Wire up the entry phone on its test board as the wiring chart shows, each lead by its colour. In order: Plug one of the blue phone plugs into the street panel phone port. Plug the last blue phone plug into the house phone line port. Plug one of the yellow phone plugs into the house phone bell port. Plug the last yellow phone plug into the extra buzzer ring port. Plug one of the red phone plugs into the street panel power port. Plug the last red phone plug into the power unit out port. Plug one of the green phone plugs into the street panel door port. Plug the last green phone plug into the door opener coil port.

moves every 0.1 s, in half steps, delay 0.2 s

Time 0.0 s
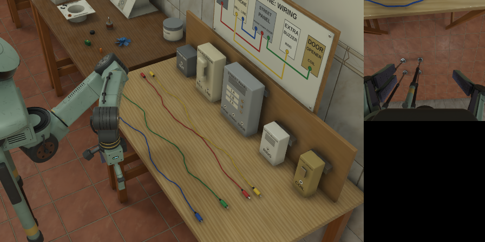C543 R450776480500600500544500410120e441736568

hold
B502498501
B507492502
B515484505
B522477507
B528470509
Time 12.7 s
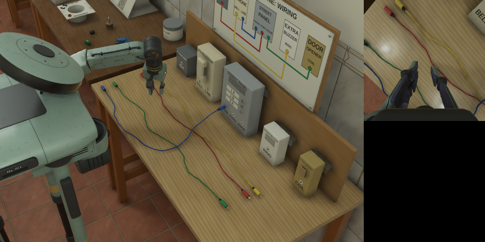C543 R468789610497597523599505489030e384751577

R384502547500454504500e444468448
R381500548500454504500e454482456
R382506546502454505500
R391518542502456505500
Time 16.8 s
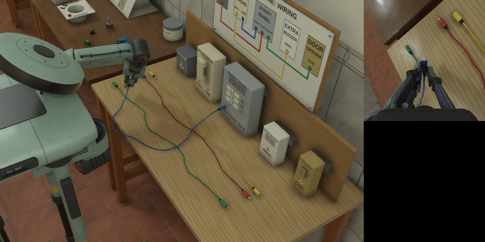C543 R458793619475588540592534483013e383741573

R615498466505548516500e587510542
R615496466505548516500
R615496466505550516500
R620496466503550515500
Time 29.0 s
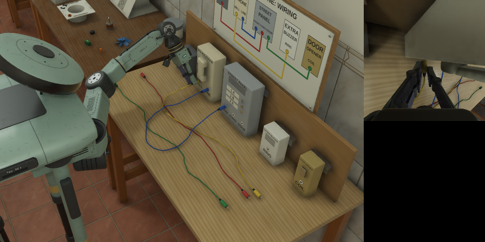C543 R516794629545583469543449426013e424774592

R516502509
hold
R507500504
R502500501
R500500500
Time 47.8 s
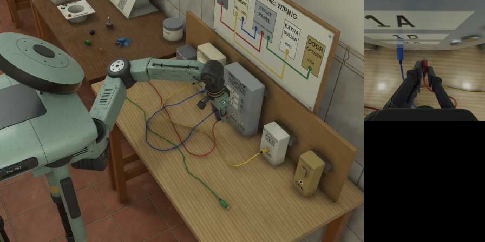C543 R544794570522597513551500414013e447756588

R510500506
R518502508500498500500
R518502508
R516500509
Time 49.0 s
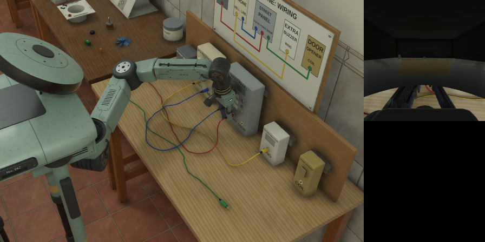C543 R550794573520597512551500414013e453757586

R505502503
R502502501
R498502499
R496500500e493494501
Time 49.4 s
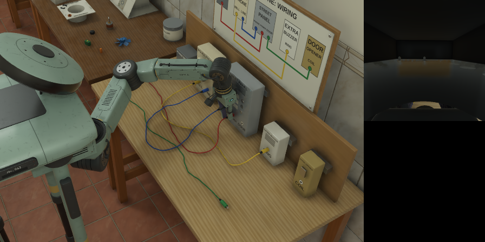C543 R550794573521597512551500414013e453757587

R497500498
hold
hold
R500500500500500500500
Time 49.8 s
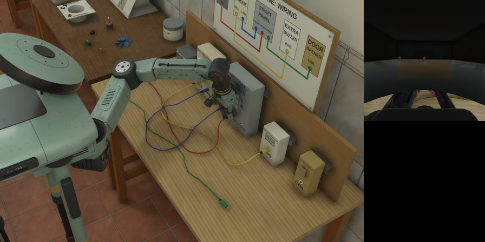C543 R550794573522597513552500414013e452756587

hold
hold
hold
R498500499500500500517
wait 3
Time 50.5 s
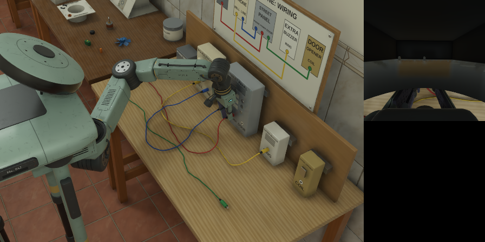C543 R550794573522597513551500414019e452756587

hold
hold
R494494499
R476478489499498502500
R452466496499492502500
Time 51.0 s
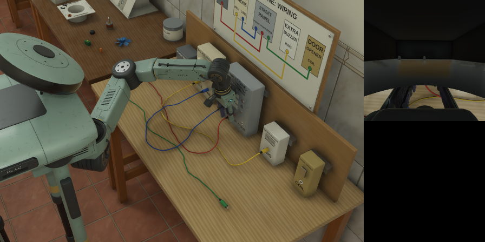C543 R550794573522597513552500414030e451756587

R428472531501476503500
R412486568501460503500e421482511
R407498588500452504500e417488509
R409502593500450504500e424494505
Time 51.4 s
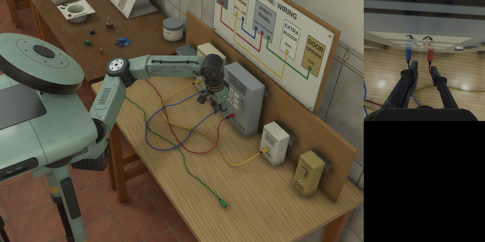C543 R538788576519597516562501421030e439753588

R407502597500448504500e427496503
R407502597502448505500e432494499
R409502593502450505500e440494496
R408502595500450504500e446496495
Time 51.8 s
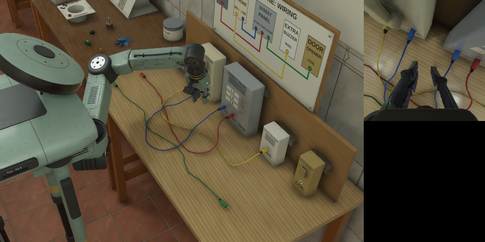C543 R516789599508597522589503454030e423752589

R408502595500450504500e451496493
R408504595502448505500e457494492
R411502594502450505500e465494492
R411502594502450505500e472496493
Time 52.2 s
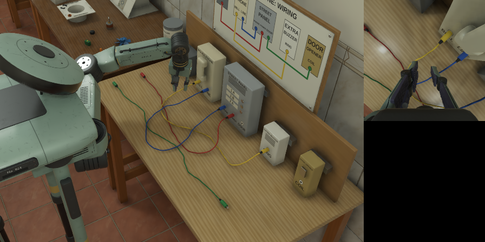C543 R498789617498597522599505485030e412751588

R408502595502450505500e478498494
R409506593503450504500e485502498
R415516586503452504500e493504501
R426524575503456504500e501506503
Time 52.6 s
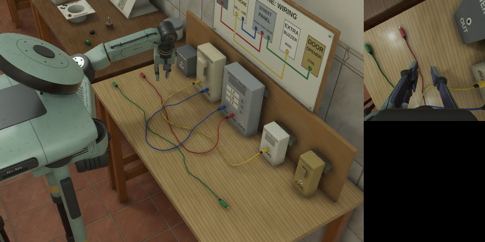C543 R476790640486597519596509527030e407751587

R449526554503468504500
R467522534503480504500
R487512515502490501500
hold
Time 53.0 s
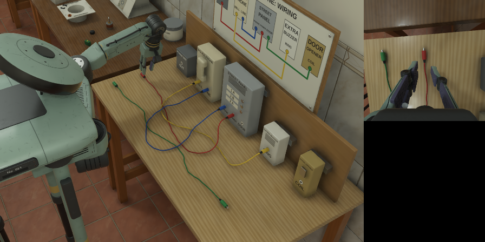C543 R463795652479597515586511551030e407753587

hold
hold
hold
hold
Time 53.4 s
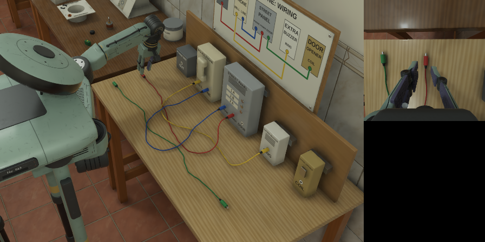C543 R463795652479597515585510552030e407754587

R502500501
hold
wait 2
R499514502500500500492
R499526506
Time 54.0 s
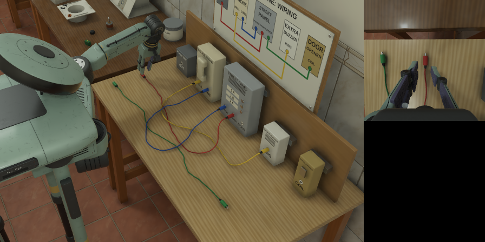C543 R463795653479597515585510552030e407753587

R498532508
R496530507
R495526504
R496522503
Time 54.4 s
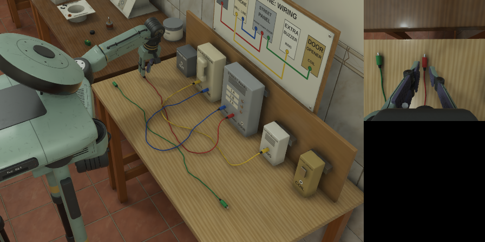C543 R463800654479597515585510552022e406757588

R496520503
R496518503
R498510503
hold
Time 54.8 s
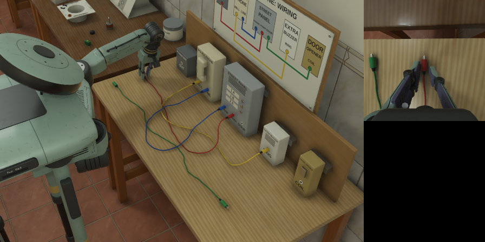C543 R462805654479597515585510552022e405760588

hold
R498502499499500502478
hold
hold
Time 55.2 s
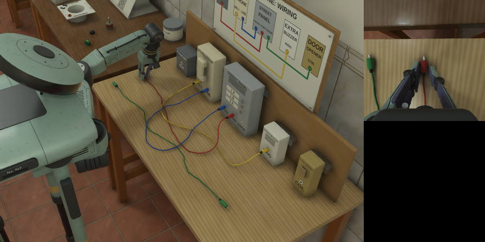C543 R462806655479597515585510552021e406760588

hold
R502502501
Re499492497
hold
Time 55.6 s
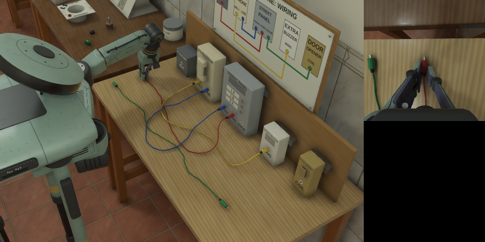C543 R462806654478596515585511552013e406760588

hold
R500494500501512498500
R502484501501524498500
R499472502500536500500
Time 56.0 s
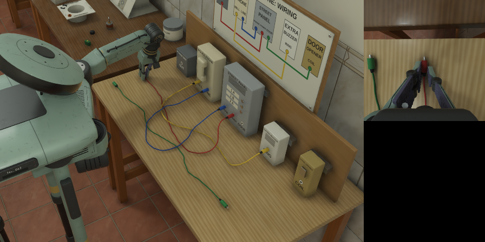C543 R462805655480597517588510546013e405758588

R502466501500546500500
R504464500499552497500
R506466501499554497500e478484490
R516472500499554497500
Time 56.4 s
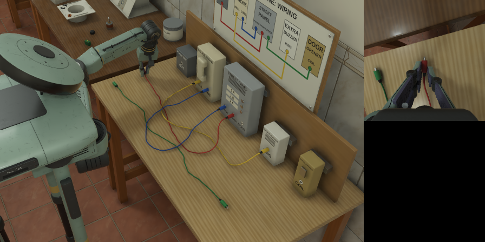C543 R462799655486597522598510518013e401757586

R522476498500554500500
R529484498501554498500
R534488496499554497500
R539492496499554497500e507504504
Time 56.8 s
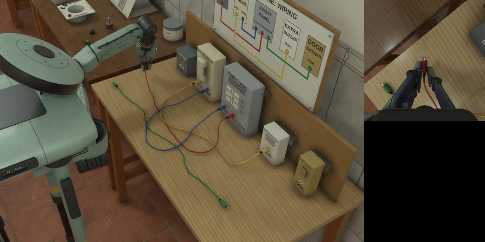C543 R467794655497597525597509478013e399755585

R541494496501554498500e508500502
R541494496501554498500
R541492496501554498500
R542494498501552498500
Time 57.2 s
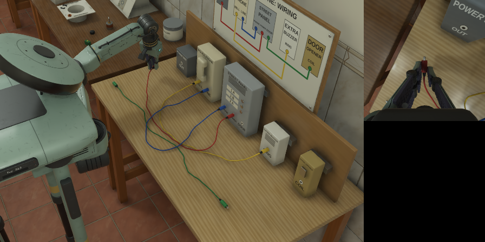C543 R475792654508597524581508441013e401757586

R543498501501548498500
R544504507500538500500
R548508513500526500500e543502510
R543514517500512500500e543498508
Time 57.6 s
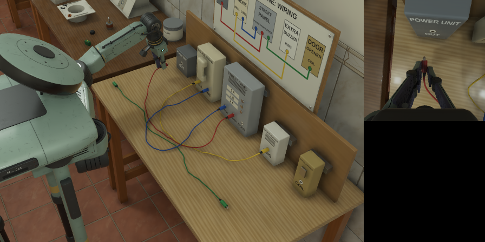C543 R485791654517597519555507417013e407759588

R537514521
R520508513
hold
hold
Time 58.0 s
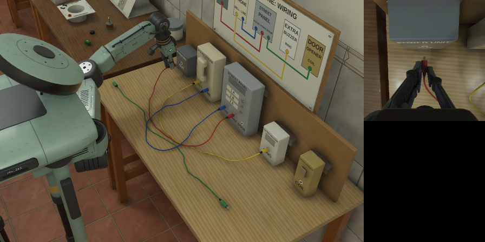C543 R492794658518597518551507414013e415759590

R500500500
hold
R510500503
R518500508
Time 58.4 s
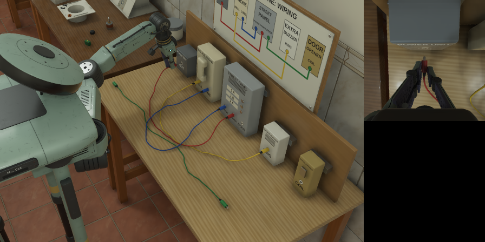C543 R492794658518597519551507414013e415759590

R519500511
R514500508
R509498508
R512500507
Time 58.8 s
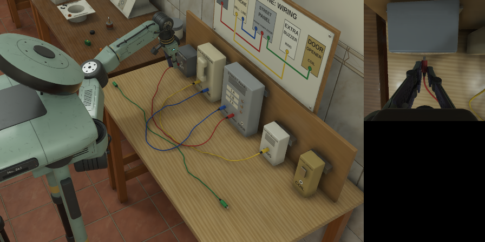C543 R496794660518597518551507414013e420759591

R512500507
R514500508
R516500509
R517502510
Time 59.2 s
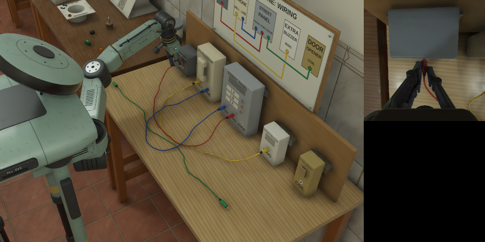C543 R497794661517597518551507414013e423759591

R517502510
R510502506
R505502503
R502502501
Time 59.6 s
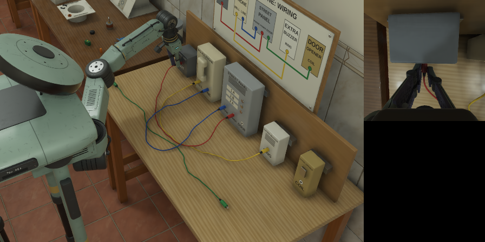C543 R498794661517597517551507414013e425759591

R498500499
R497500498
hold
hold
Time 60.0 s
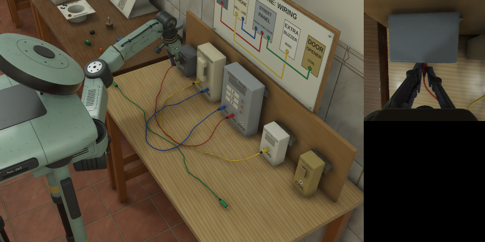C543 R498794661518597519551507414013e423759591

R497500496500502500517
hold
hold
hold
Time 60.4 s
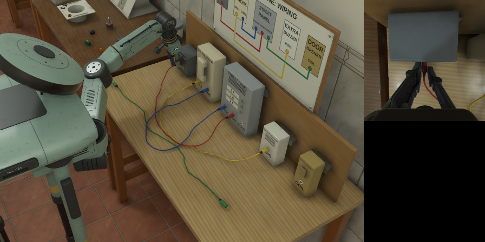C543 R498794661518597519550507414024e422760591

hold
hold
R498498499
R484484491500498500500
R467470481500494500500e462480495
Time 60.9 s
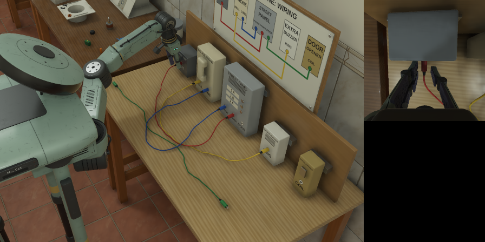C543 R498794661518597519550507414030e422760591

R446470474500480500500e441476490
R432480471499462502500
R429494472497452501500
R431500475499448502500
